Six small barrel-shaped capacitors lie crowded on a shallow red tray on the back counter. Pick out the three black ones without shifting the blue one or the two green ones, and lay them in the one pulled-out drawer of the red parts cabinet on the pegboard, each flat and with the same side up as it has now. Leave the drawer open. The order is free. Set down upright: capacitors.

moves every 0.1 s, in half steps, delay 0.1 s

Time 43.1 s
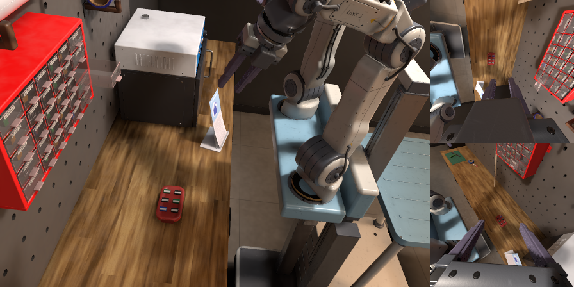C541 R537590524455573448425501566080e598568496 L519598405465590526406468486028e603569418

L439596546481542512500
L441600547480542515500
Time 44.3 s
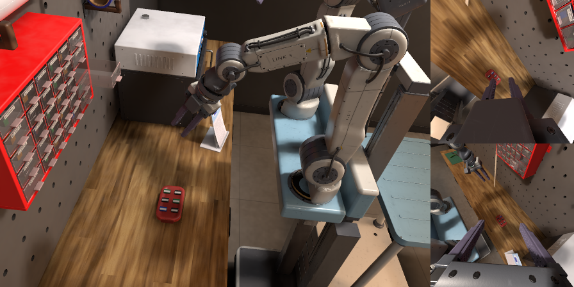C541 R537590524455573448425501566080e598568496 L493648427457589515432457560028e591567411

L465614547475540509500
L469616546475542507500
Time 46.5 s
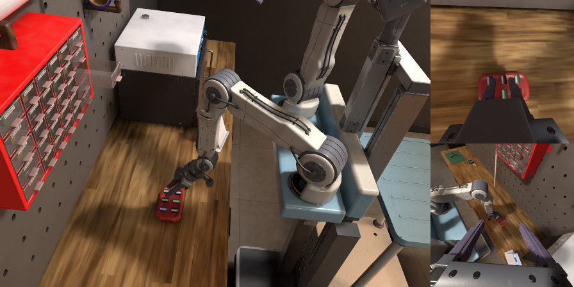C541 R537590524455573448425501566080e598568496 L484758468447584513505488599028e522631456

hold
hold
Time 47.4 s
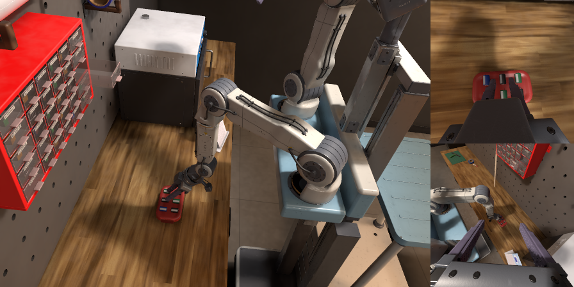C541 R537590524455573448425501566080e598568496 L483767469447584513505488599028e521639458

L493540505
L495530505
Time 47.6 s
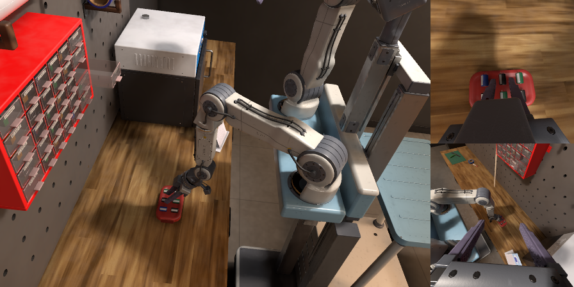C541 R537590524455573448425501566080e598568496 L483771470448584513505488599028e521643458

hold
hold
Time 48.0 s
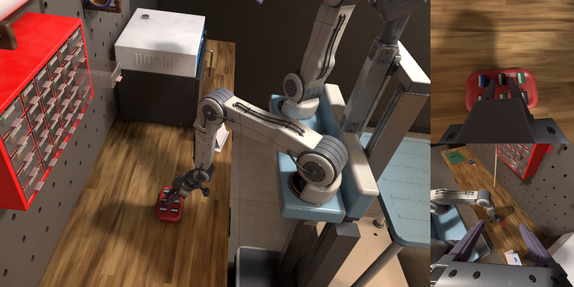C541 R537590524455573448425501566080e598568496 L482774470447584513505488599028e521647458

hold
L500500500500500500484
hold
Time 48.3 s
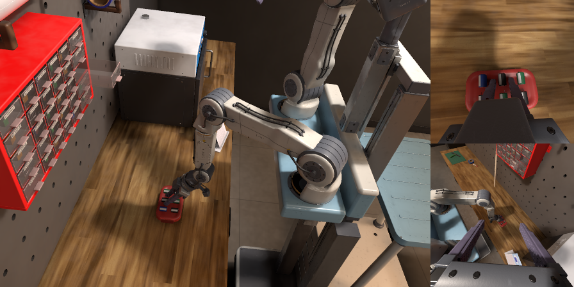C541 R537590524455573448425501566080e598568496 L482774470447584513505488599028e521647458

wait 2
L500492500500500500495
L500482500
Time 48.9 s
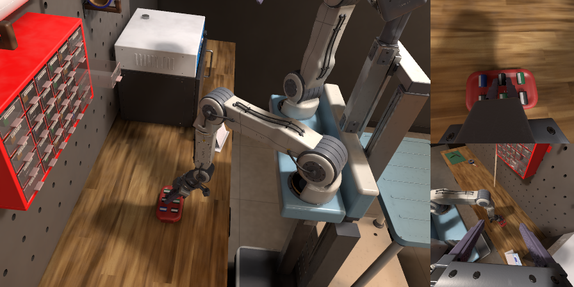C541 R537590524455573448425501566080e598568496 L482773470447584513505488599017e521646458

L502414496498504498500
L497390490496508498500
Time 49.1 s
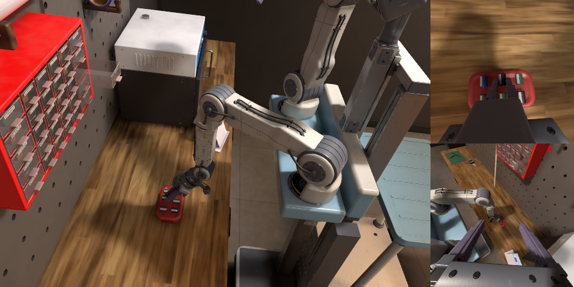C541 R537590524455573448425501566080e598568496 L482769470447584513505488599017e521643458

L492372485494516497500
L487364479490522497500
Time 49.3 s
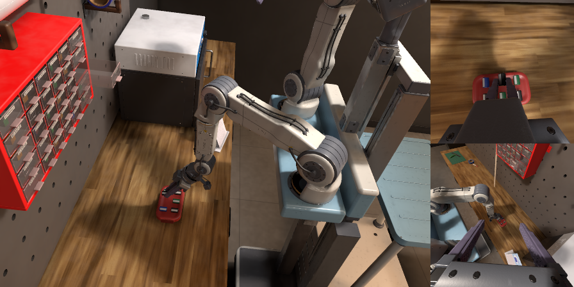C541 R537590524455573448425501566080e598568496 L482761470448584514507488599017e522634457

L485362476487528495500
L485362476487532494500
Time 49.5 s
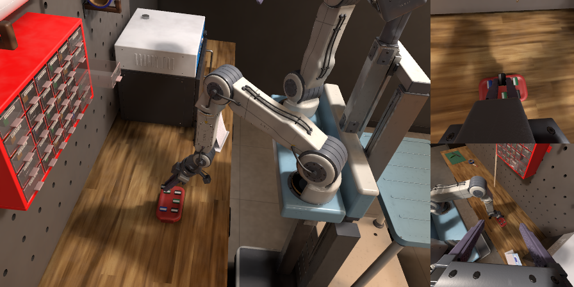C541 R537590524455573448425501566080e598568496 L481750468449585515512490599017e523623453

L483360474487532494500
L483360474487532495500
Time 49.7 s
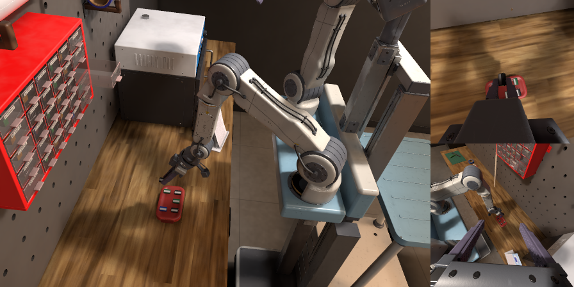C541 R537590524455573448425501566080e598568496 L480739466452586516521494598017e525612448

L480360472490528497500
L480362472492522497500
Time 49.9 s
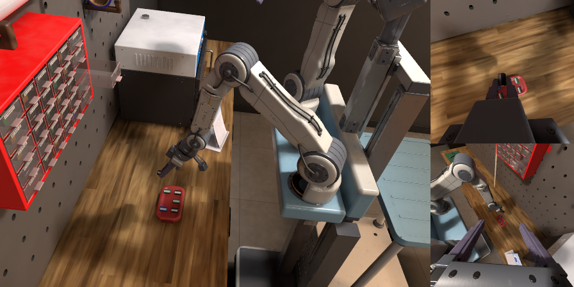C541 R537590524455573448425501566080e598568496 L479727464455588517530497595017e529602442

L480362472
L479360472
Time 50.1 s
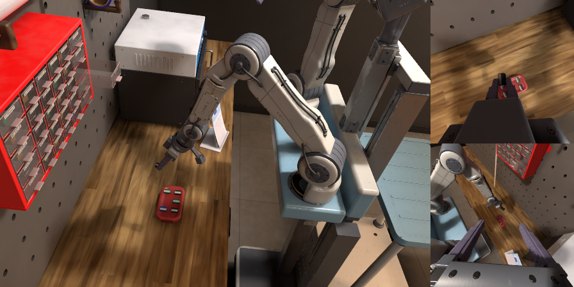C541 R537590524455573448425501566080e598568496 L477716462457588518537499593017e534594437

L479360472498498500500
L478360470498494500500
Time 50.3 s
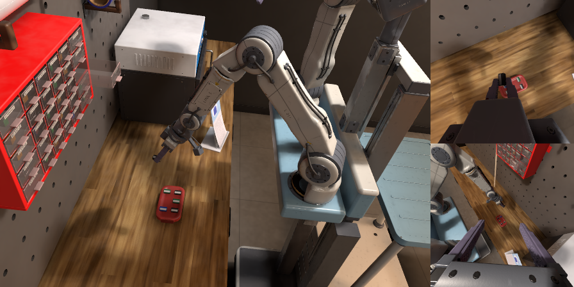C541 R537590524455573448425501566080e598568496 L476705460458589518539500592017e540587432

L478360470498490500500
L479358472498490500500
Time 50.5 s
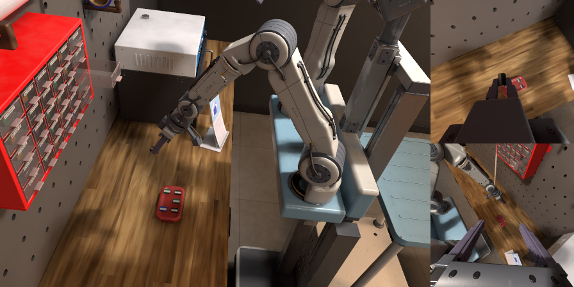C541 R537590524455573448425501566080e598568496 L474693458457589517538500593017e546581428

L479358472496488502500
L481358474496486502500
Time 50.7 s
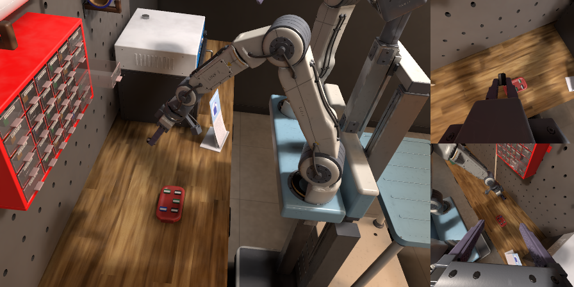C541 R537590524455573448425501566080e598568496 L472682455457589516535500594017e552577425

L481358474495484505500
L481358476493482507500
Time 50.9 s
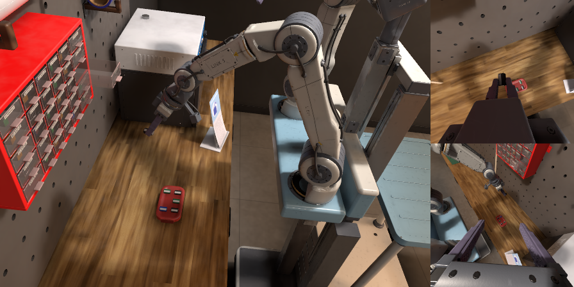C541 R537590524455573448425501566080e598568496 L470670453456589513532502595017e557574423

L481358476493482509500
L483358480493482509500
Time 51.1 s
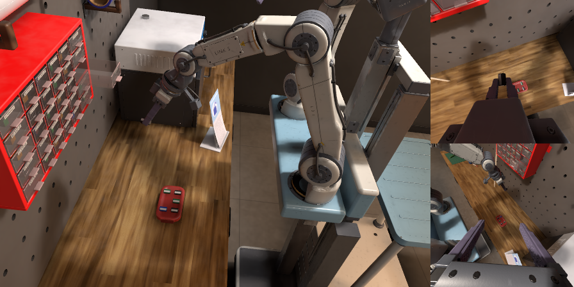C541 R537590524455573448425501566080e598568496 L469658451454588510527504596017e561573421

L486356482493482509500
L488356483493484509500
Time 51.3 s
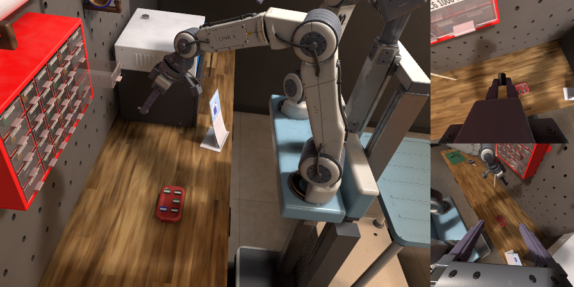C541 R537590524455573448425501566080e598568496 L467647449451587506522506597017e564571420

L484356486493484507500
L476358487495486507500
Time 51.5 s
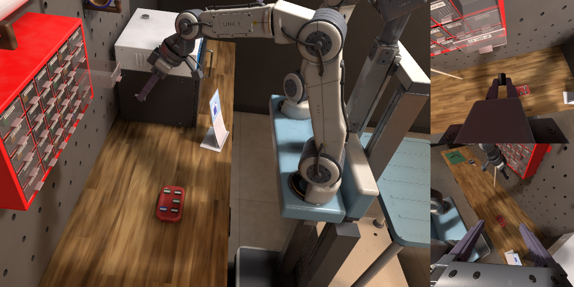C541 R537590524455573448425501566080e598568496 L466635448449586501517509598017e566571420

L459370491495486505500
L437390496496488502500
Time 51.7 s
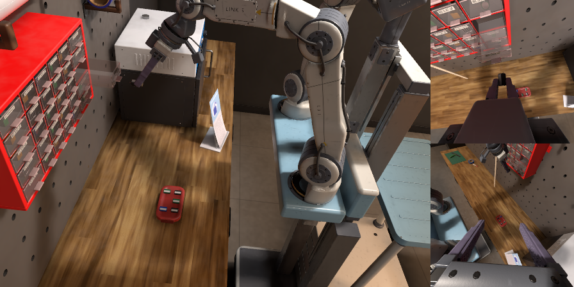C541 R537590524455573448425501566080e598568496 L465623447447585498513510599017e566571420

L419420500496490502500
L406454503498492502500
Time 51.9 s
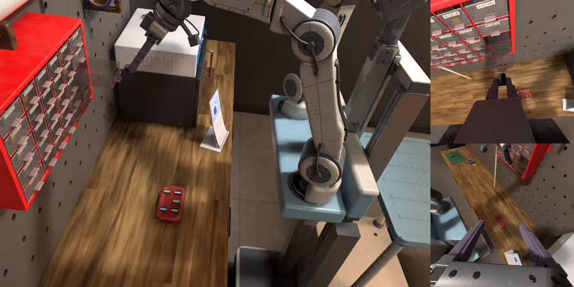C541 R537590524455573448425501566080e598568496 L461613446447585495509512599017e561573422

L412480505
L428498505
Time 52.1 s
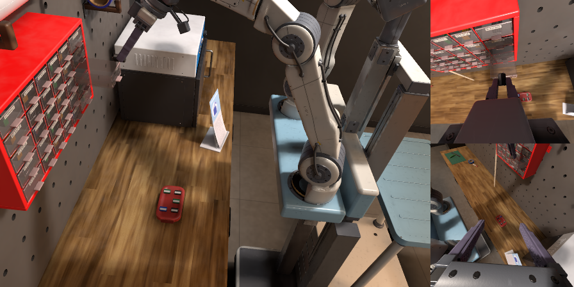C541 R537590524455573448425501566080e598568496 L453608446447584493507513599017e552577425

L452502504
hold
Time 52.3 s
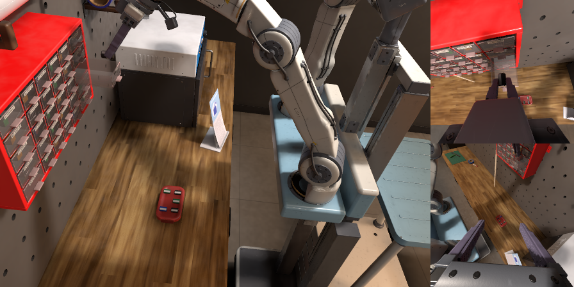C541 R537590524455573448425501566080e598568496 L447607447447584492506513599017e544582428

L490500501
hold
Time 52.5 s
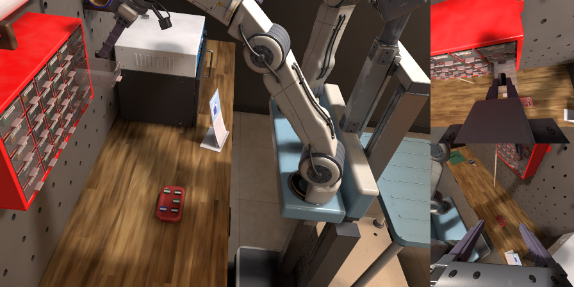C541 R537590524455573448425501566080e598568496 L444608447446584492506513599017e541585429

hold
hold
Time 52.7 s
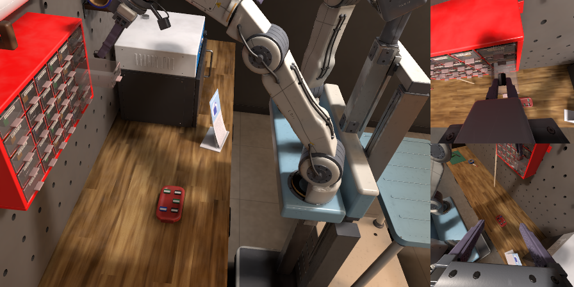C541 R537590524455573448425501566080e598568496 L444608447446584492506513599017e540585429

L492510501
L484522500
L474540501
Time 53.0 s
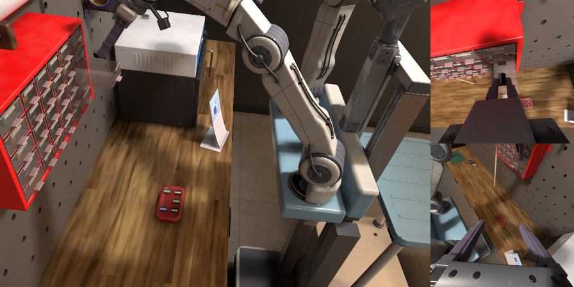C541 R537590524455573448425501566080e598568496 L443608447446584492506513599017e540585429

L468550500
L460552501
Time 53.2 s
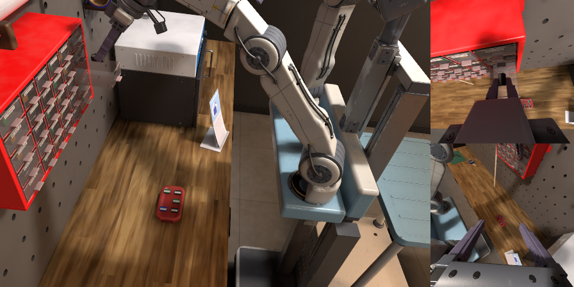C541 R537590524455573448425501566080e598568496 L441612447446584492506513599017e539586429

L454548502
L452540502
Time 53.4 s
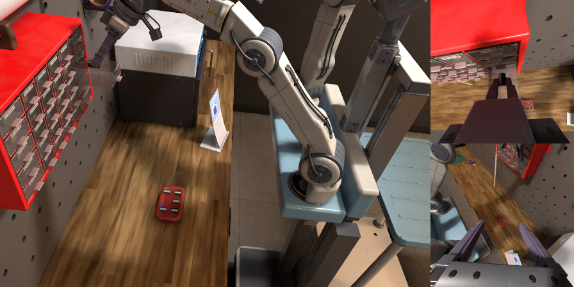C541 R537590524455573448425501566080e598568496 L438616447446584492506513599017e537587429

L456534503
L466526502
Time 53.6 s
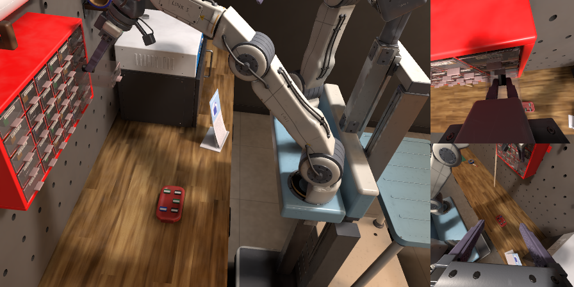C541 R537590524455573448425501566080e598568496 L434619447447584492506513599017e534591430

L476520503
hold
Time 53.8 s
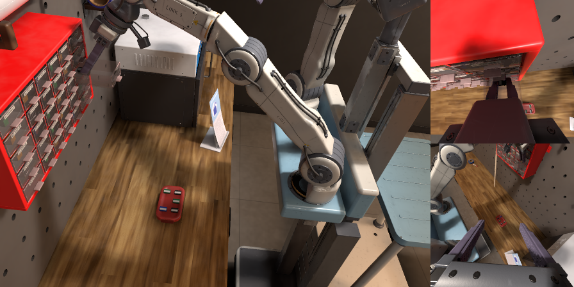C541 R537590524455573448425501566080e598568496 L431622448446584492506513599017e530595431

L496506500
hold
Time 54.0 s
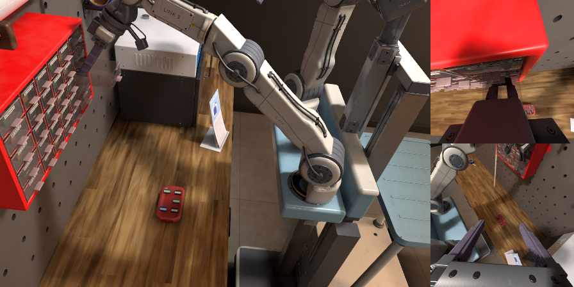C541 R537590524455573448425501566080e598568496 L430622448446584492506513599016e529596431

hold
hold
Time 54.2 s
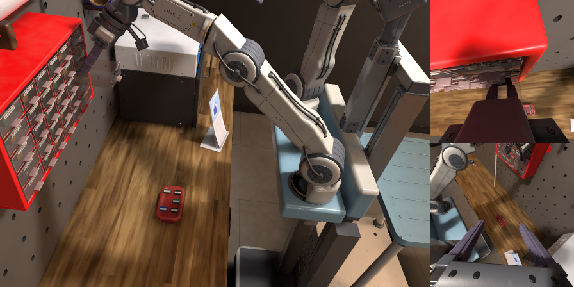C541 R537590524455573448425501566080e598568496 L430622448446584492506513599016e529596431

L500502500500500498510
L500502500500500498507
hold
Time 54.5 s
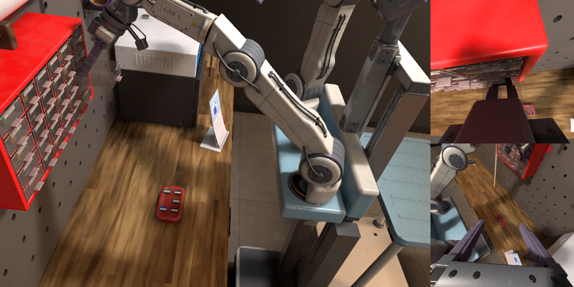C541 R537590524455573448425501566080e598568496 L430622448446584492506513599018e529596431

hold
hold
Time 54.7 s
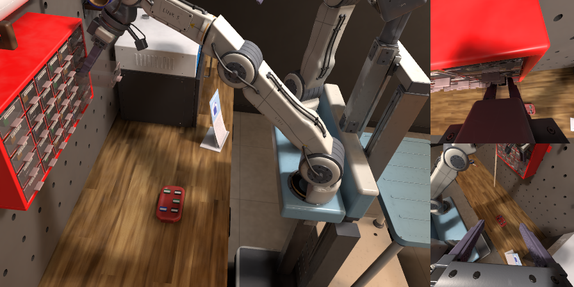C541 R537590524455573448425501566080e598568496 L430623448447584492506513599023e528597431

L508490501
L518478502
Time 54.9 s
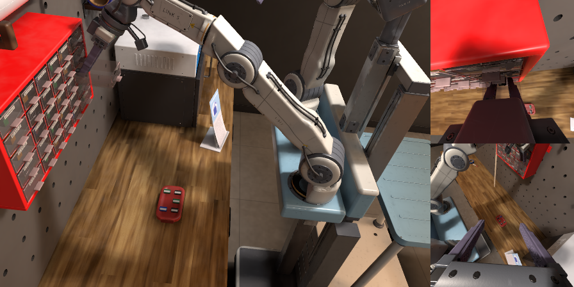C541 R537590524455573448425501566080e598568496 L430623448447584492506513599023e528597431

L537458504
L551442504500502500500
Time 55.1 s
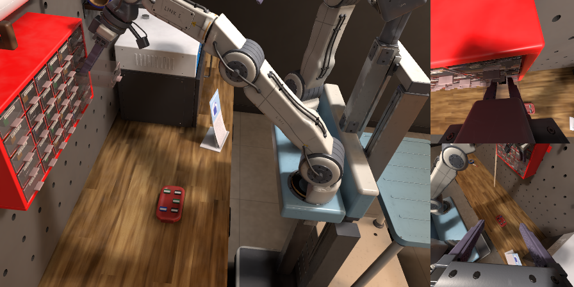C541 R537590524455573448425501566080e598568496 L431621448447584492506513599023e529596431

L575438501500504500500
L594444497
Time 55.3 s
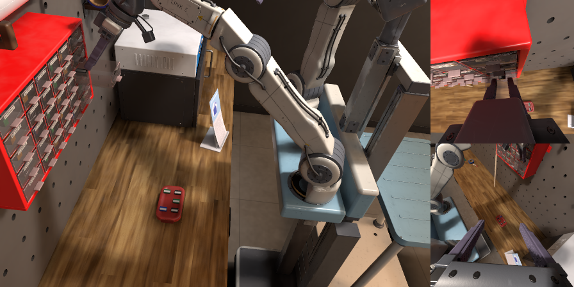C541 R537590524455573448425501566080e598568496 L436616448447584493506513599023e532593431

L616466490500506500500
L625496487502506498500
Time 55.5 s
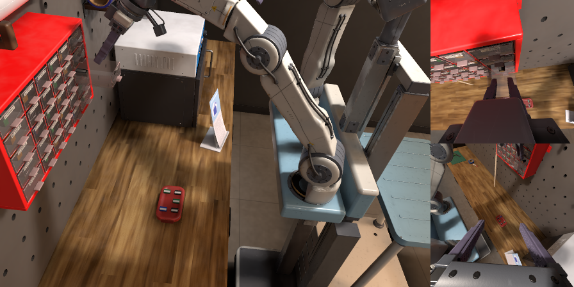C541 R537590524455573448425501566080e598568496 L443611448446584493507513599023e539586429

L617540488502508496500
L600580490503508494500
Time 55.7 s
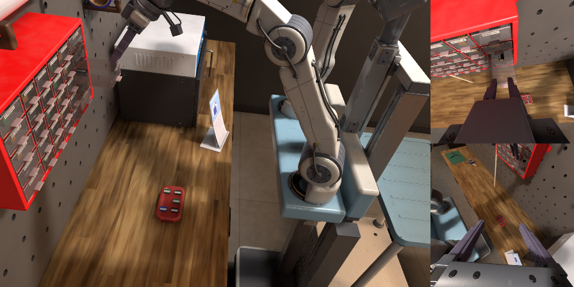C541 R537590524455573448425501566080e598568496 L453611447446584495509512599023e551578426

L572614495503510492500
L549636502505512491500
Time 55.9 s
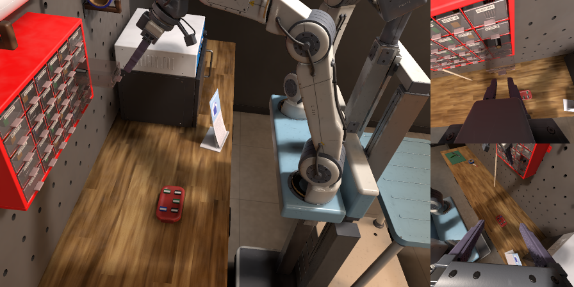C541 R537590524455573448425501566080e598568496 L461618446447585496512511599023e561573422

L533646506505512489500
L523652509505514487500
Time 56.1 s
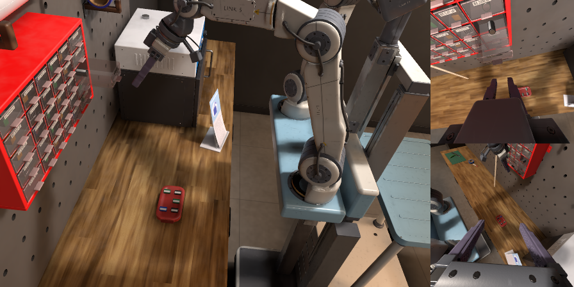C541 R537590524455573448425501566080e598568496 L465629446449586499515510598023e565571420

L521652509506514487500
L524652511506514487500
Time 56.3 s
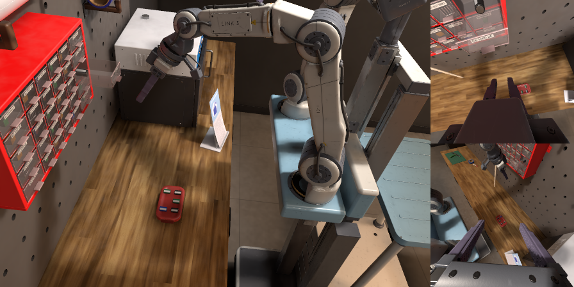C541 R537590524455573448425501566080e598568496 L467641447452588502519508598023e565571420

L528650513506514487500
L530648514505514489500
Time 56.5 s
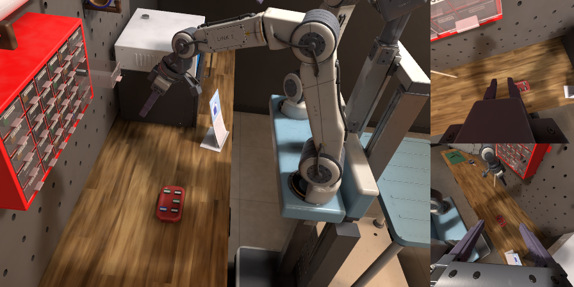C541 R537590524455573448425501566080e598568496 L469653448455589506524505597023e563572420

L530646516505514489500
L532646516505514491500
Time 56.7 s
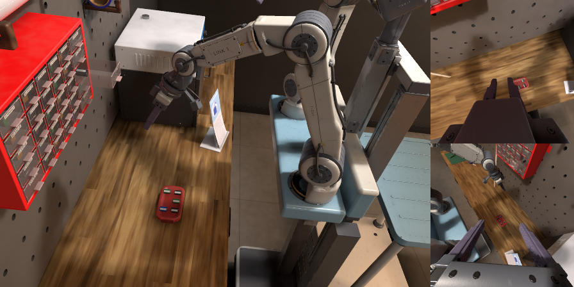C541 R537590524455573448425501566080e598568496 L471666449458591509528503596023e560573421

L532646516503512494500
L534646516502510496500
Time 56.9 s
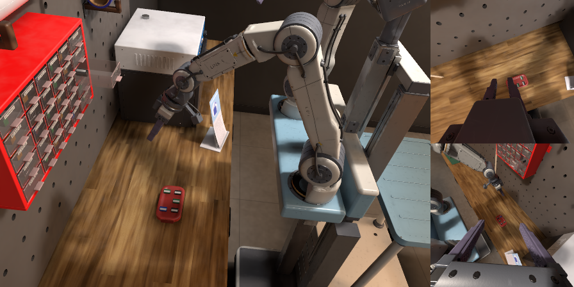C541 R537590524455573448425501566080e598568496 L473678451461591512531501595023e555575423

L534646518502510498500
L534638516500508498500
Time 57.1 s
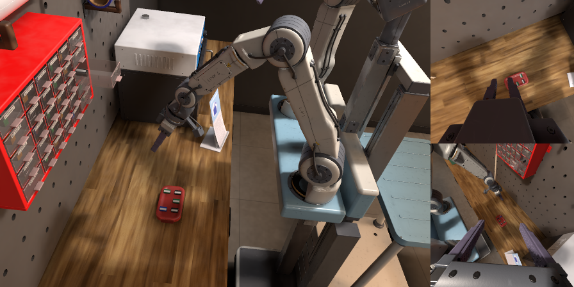C541 R537590524455573448425501566080e598568496 L476690452463592513534501594023e550578425

L528608511
L519572508500502500500
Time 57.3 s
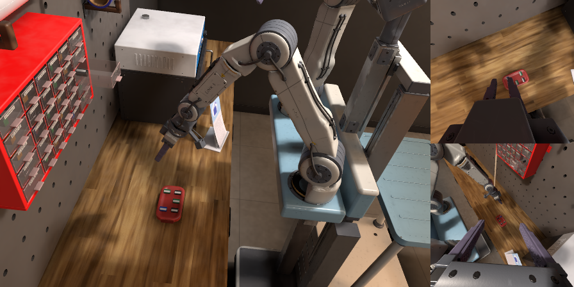C541 R537590524455573448425501566080e598568496 L479701453463592514536500593023e544582428

L513542508502502500500
L509532507
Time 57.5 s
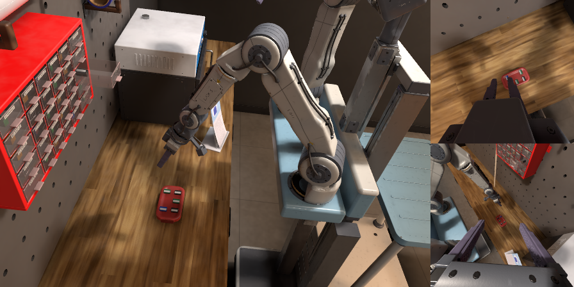C541 R537590524455573448425501566080e598568496 L480707454464592514537500593023e540586430

L508530503500500500500
L506530501
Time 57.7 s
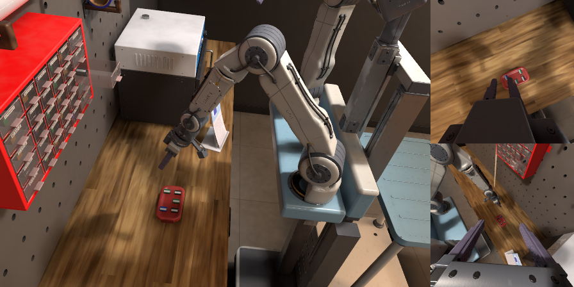C541 R537590524455573448425501566080e598568496 L481709454464592515537500593023e539587431

L506528501498500502500
L506528503
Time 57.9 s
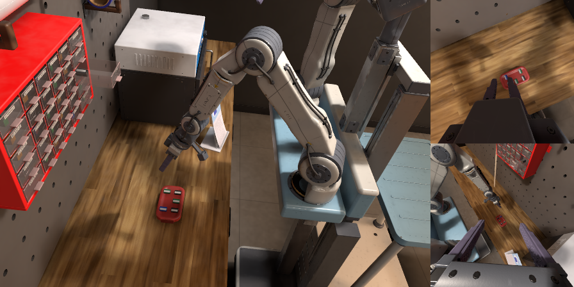C541 R537590524455573448425501566080e598568496 L482712454464592515537500593023e538588432

L507528505
L513548506496494502500
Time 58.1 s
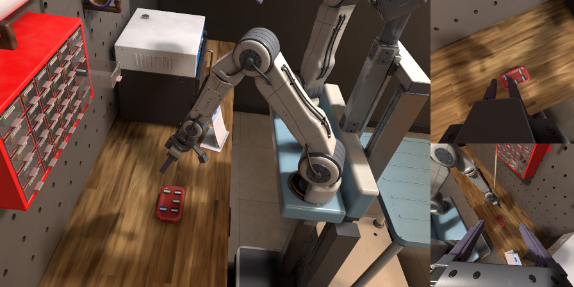C541 R537590524455573448425501566080e598568496 L482714455463592515537500593023e536590433

L519584510495486507500
L527618509493476509500
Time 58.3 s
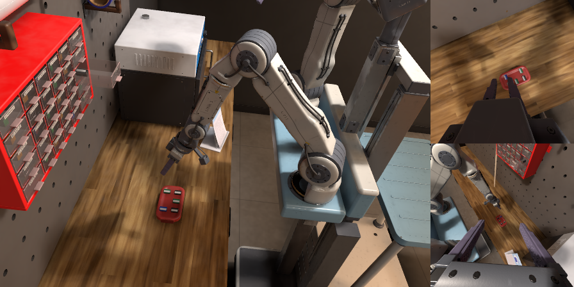C541 R537590524455573448425501566080e598568496 L483718456462592513536501593023e535591434

L529636509490466513500
L531640506490462513500
